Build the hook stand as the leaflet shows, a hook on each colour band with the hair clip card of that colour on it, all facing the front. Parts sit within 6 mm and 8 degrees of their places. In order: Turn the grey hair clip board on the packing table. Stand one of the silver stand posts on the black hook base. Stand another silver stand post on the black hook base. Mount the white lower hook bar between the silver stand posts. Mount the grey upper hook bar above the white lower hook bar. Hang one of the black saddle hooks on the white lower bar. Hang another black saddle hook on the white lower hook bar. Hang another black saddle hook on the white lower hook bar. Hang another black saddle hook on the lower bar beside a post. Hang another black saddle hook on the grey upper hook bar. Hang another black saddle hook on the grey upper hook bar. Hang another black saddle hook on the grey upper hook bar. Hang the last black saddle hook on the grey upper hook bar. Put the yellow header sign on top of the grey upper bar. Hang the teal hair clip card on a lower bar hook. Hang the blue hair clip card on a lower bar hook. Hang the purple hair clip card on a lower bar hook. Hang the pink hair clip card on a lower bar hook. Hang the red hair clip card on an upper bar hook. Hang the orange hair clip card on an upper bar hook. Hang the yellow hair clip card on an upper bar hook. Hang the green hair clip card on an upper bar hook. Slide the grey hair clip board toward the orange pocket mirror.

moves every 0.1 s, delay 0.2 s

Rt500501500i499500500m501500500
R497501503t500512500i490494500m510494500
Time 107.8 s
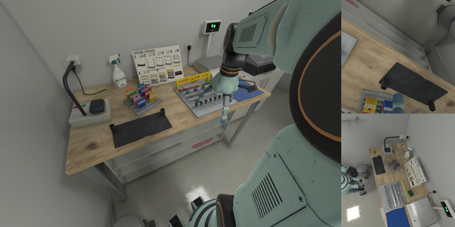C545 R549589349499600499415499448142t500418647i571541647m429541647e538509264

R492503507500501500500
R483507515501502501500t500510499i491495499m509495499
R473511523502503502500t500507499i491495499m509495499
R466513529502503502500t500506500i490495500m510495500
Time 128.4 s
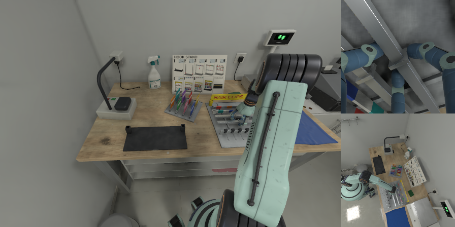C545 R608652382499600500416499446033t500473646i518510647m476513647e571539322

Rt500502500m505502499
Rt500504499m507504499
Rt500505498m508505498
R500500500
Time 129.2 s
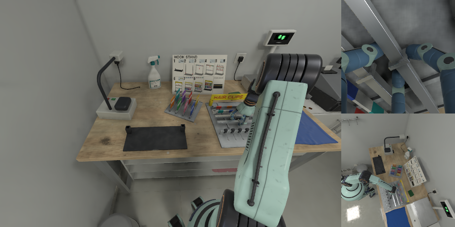C545 R608651382499600500415499447033t500474647i517510648m477514647e570538321

R485477497499497495500
R474478494498494492500
R462479492497492488500
R455480491497491486500
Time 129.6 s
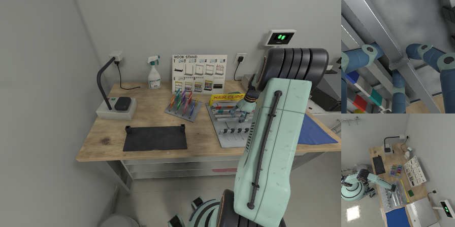C545 R604642381505600499418503443033t500474647i517510648m477514646e563532316

R452481491497490485500
R451481490496490485500
R451481490497490485500
R451483491499489486500
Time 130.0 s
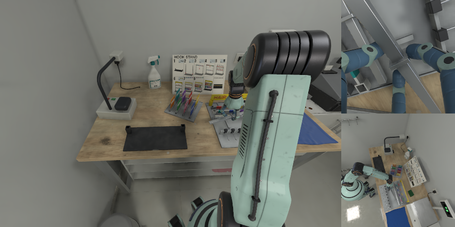C545 R588634378523597497427516433033t500474647i517510648m477514646e551525310

R452485491501489488500
R452486492503489489500
R452488492506489490500
R453490493508488492500
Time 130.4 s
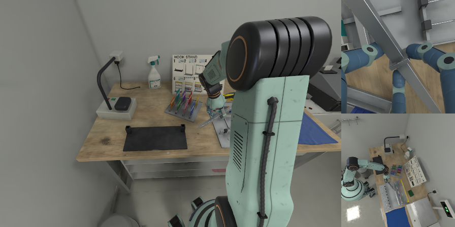C545 R567627374544590502444529422033t500474647i517510648m477515646e539520301

R453492494510488494500
R452493494511487495500
R452493494511487495500
R453492494512487494500
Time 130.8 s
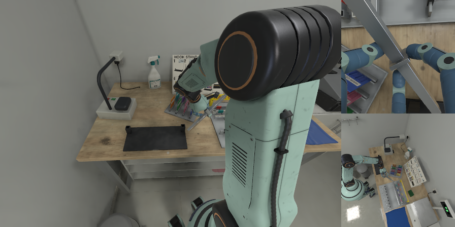C545 R543621371554580524466547419033t500474647i517510648m477515646e531516290

R454493494512487494500
R452493494512487495500
R452493495512487495500
R453493495512487494500
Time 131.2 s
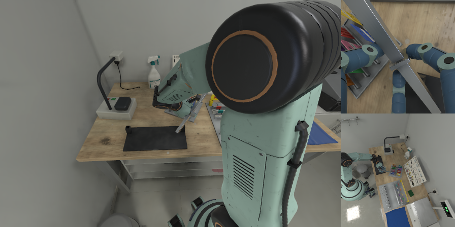C545 R525618369554570546485562423033t500474647i517510648m477515646e527515286

R453494494512487494500
R454494495511487494500
R454493495512487494500
R454493495512487495500
